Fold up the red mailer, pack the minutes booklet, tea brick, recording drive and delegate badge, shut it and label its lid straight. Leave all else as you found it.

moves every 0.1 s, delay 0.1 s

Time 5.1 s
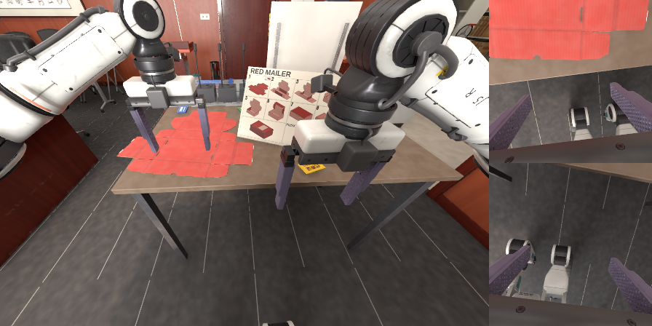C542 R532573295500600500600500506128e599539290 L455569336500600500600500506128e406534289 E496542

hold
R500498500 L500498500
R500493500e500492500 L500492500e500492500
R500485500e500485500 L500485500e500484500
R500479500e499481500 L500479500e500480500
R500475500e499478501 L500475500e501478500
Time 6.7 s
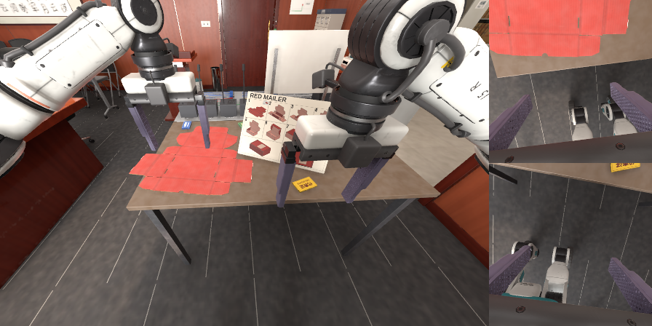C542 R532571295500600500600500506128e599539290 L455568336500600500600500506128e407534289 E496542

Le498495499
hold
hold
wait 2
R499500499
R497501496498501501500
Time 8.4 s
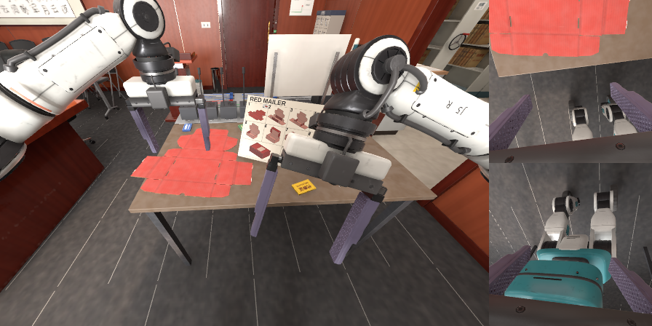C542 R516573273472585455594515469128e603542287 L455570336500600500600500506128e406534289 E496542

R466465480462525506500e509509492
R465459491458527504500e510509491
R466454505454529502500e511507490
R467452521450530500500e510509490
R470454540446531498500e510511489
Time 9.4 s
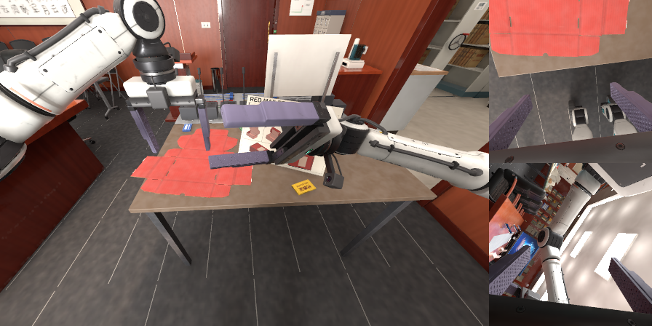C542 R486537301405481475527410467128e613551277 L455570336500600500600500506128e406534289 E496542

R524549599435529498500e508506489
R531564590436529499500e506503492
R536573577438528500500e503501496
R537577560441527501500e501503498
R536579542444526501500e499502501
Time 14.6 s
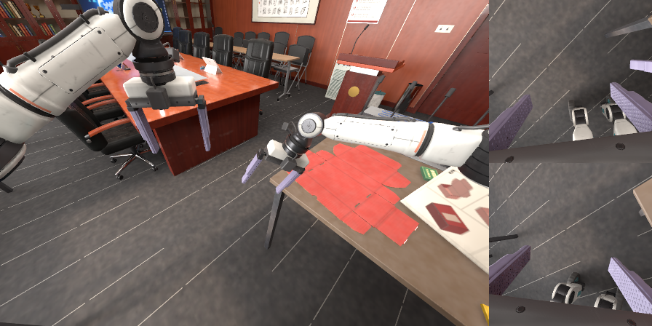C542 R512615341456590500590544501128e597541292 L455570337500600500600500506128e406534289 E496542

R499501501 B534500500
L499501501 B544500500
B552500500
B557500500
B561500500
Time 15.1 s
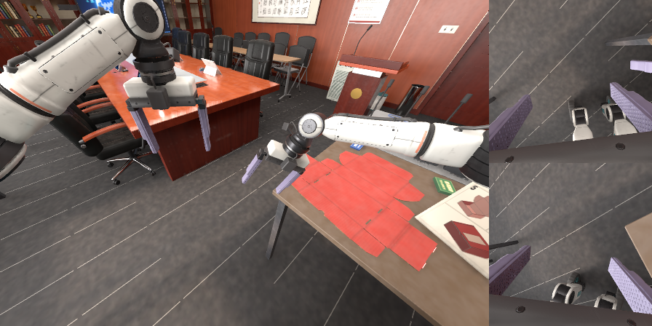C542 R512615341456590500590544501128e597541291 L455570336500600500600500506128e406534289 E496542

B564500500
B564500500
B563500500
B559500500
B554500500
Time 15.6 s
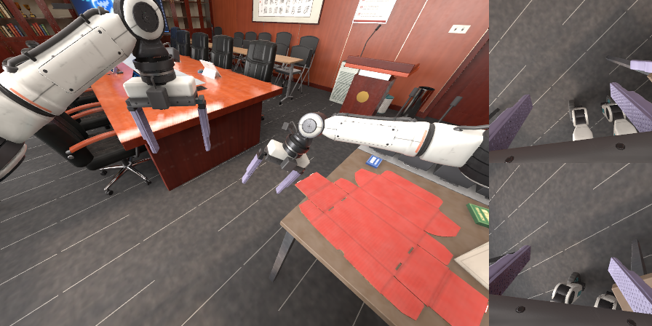C542 R512615340456590500590544501128e597541291 L455570336500600500600500506128e406534289 E496542

B547500500
B538500500
B528500500
B518500500
L500499499 B508500500
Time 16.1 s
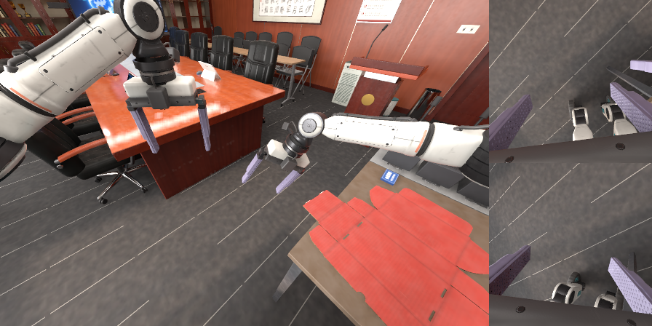C542 R512615340456590499590544501128e597541291 L455570336500600500600500506128e406534289 E496542

B501500496
B499500488
B500500478
L501500501 B501500469
B501500461
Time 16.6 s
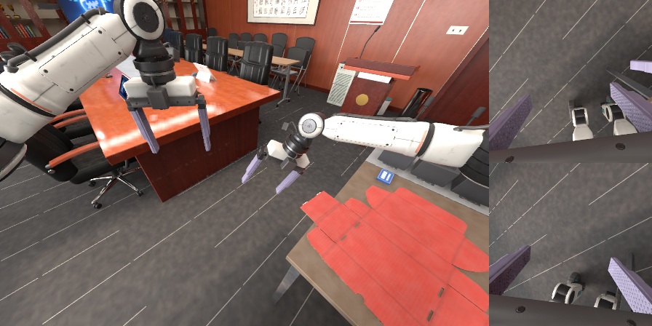C542 R512615340456590500590544501128e597541291 L455570336500600500600500506128e406534289 E496542

R501500500 L501500500 B500500453
B500500445
R501500500 L501500500 B500500438
R501500500 B500500433
B500500429
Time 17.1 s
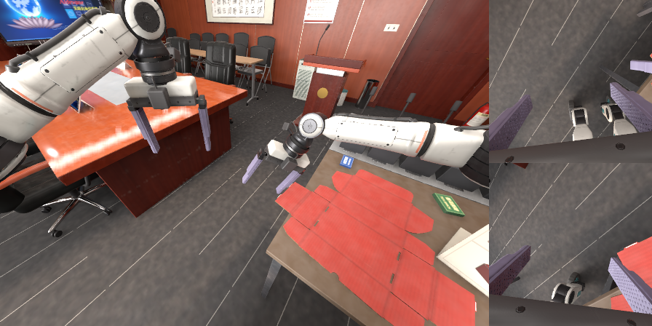C542 R513615341456590500590544501128e597541291 L455570337500600500600500506128e406534289 E496542

B500500425
B500500423
L501500500 B500500422
B500500422
B500500423
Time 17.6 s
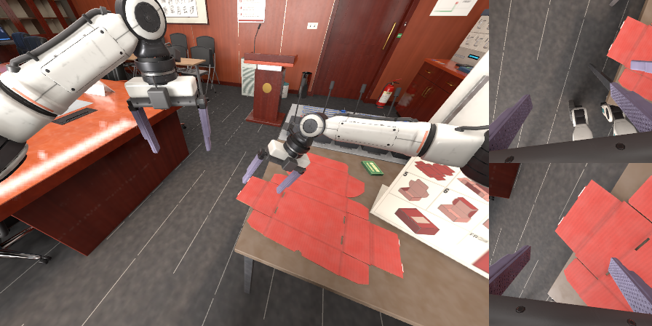C542 R513615340456590500590544501128e597541291 L456570337500600500600500506128e407534289 E496542

B500500425
B500500428
B500500432
B500500438
B500500445
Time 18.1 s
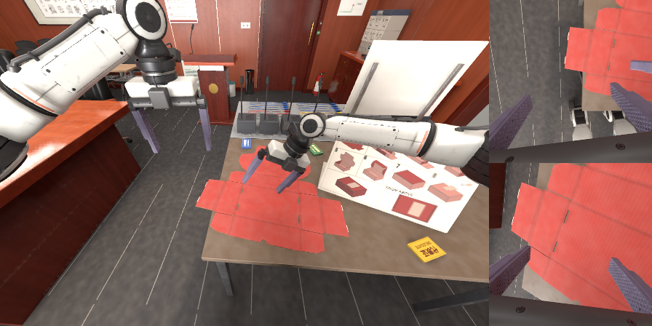C542 R513615340456590500590544501128e597541291 L456570337500600500600500506128e407534289 E496542

L499500500 B500500452
B500500459
R499500500 L499500500 B500500468
B500500477
L499500499 B500500486
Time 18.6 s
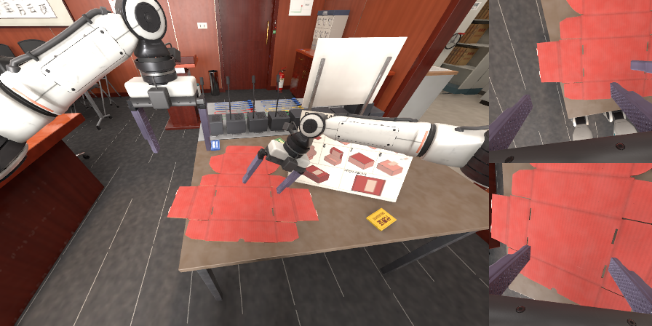C542 R513615340456590500590544501128e597541291 L455570337500600500600500506128e406534289 E496542

R499500500 L498500499
hold
hold
hold
hold
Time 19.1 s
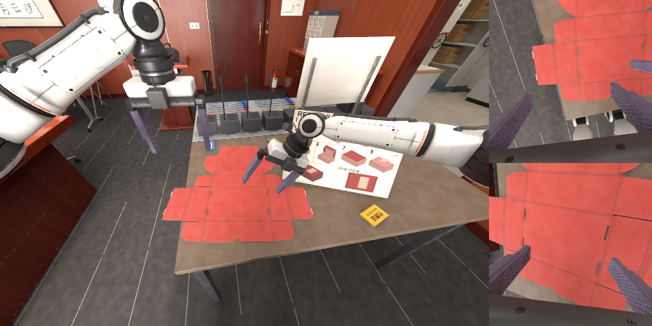C542 R512615340456590500590544501128e597541291 L455570336500600500600500506128e406534289 E496542

L501502500
L503508502500501498500
L508517504499503495500e494503497
L513528505499505492500e491503496
L516537506500505490500e489506495
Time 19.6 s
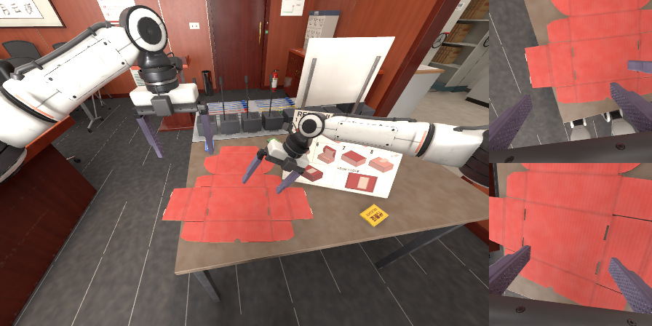C542 R512615340456590500590544501128e597541291 L458576338505600499600495503128e405535289 E496542

Re500501500 L518544505499505487500e488510494
L518547504499504485500e486511494
L516548503500502485500e485511492
L513546503501500486500e486509492
L509541502501498487500e487509492
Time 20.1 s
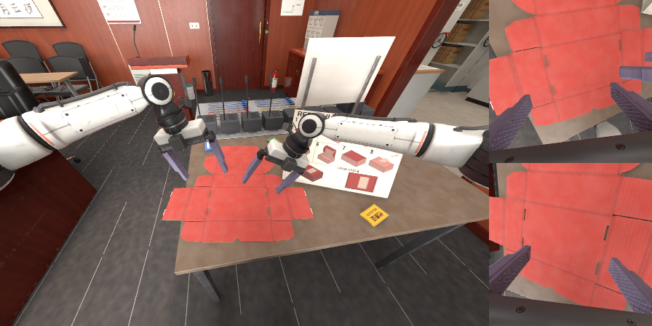C542 R512615340456590500590544501128e597541291 L467600340530595497595470496128e399540286 E496542

L505534502501497489500e488507492
L502525502502497492500e490505493
L500515501501498496500e495505496
L500507500e497502497
Le499500499
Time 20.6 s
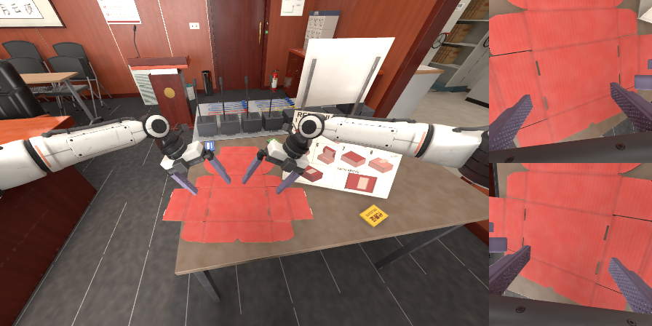C542 R512615340456590500590544501128e597541291 L469616340544590499590456499128e394545282 E496542

L499499500500500500500
hold
L500500500
hold
R500501500500500500460 L500502500500500500460
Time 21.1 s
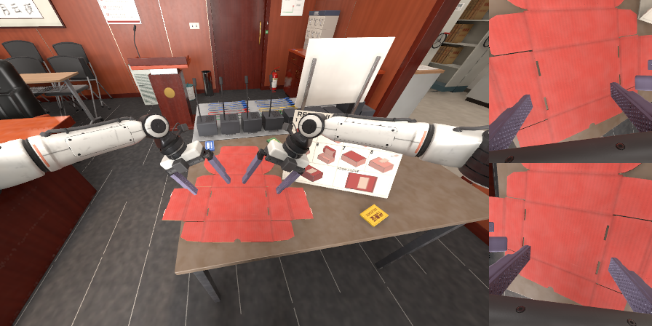C542 R512615340456590500590544501128e597541291 L469615341544590499590456499128e393544282 E496542

R499504501500500500460 L501504501500500500460
R497508501500500500460 L502508502500500500460
R496514502500500500460 L504513503500500500460
R495519504500501500460 L505518503500500500460
R495521504500501500460 L506521504501500500460
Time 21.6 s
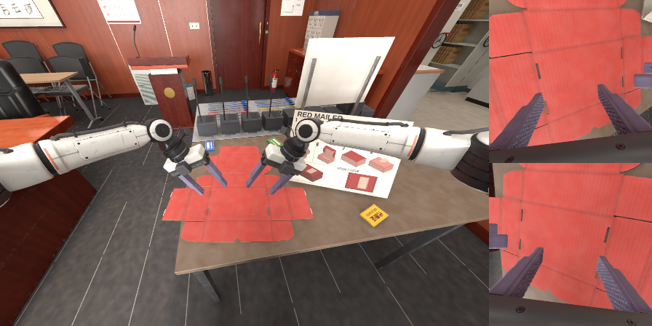C542 R511620341456590500590544501088e596543292 L470620342544590499590456500088e395546283 E496542

R495521504500500500460 L506521504501499500460
R494521504500500500460 L506522504500499500460
R494521504500501500460 L506521504500500500460e511507506
R495521504501501500460e492507503 L505521504500500500479
R496519503501501500460 L504518504
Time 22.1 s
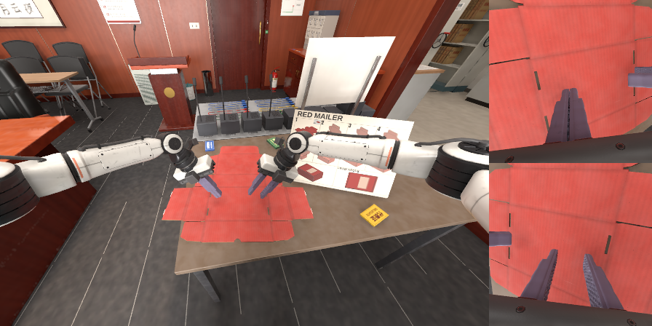C542 R508631343456590500590544500031e590549294 L473631344544590500590456500000e400551285 E496542

R497516502500500500480 L502517502
R499514501500500500500 L501514501
R500509501 L501509501
R500507500 L501507500
hold
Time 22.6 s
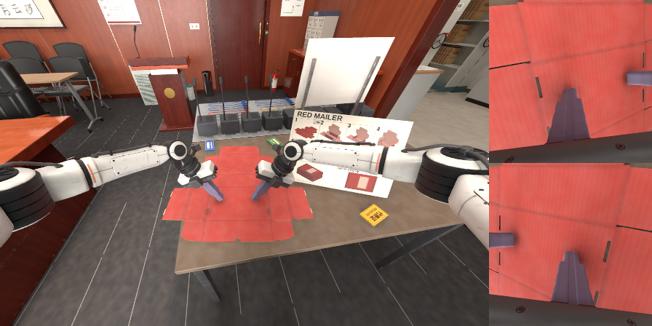C542 R507638345456590501590544500000e588553295 L474638345544590500590456500000e403555287 E496542

L501507500
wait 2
R500505498 L501506498
R501504495 L502505494
R502503487 L503504487
R504503479 L505503479
R505503475 L506504475
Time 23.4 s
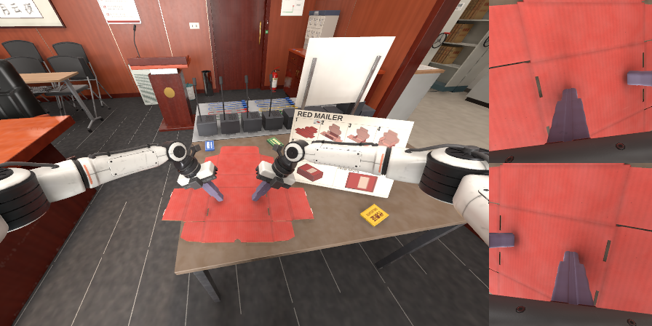C542 R507637343456590501590544500000e590552294 L475637343544590501590456500000e401555285 E496542

R505503475 L506504474
R505503474 L506504472
R505503474e513495493 L505504472
R505503475e511495494 L505504473
R505503477e510497494 L505504477
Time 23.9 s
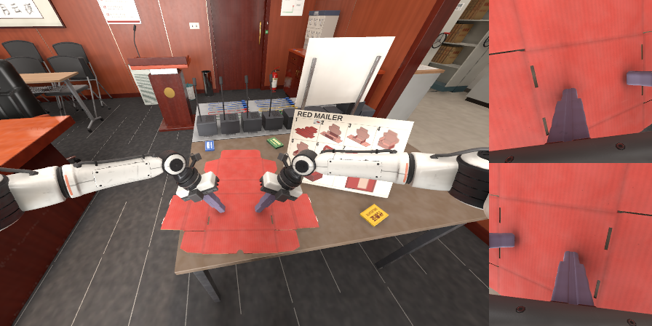C542 R510637330456590502590544500000e598550290 L477637330544590501590456500000e394554282 E496542

R503503481 L504504481
R502503487 L503504487
R501503494 L502504492
hold
hold
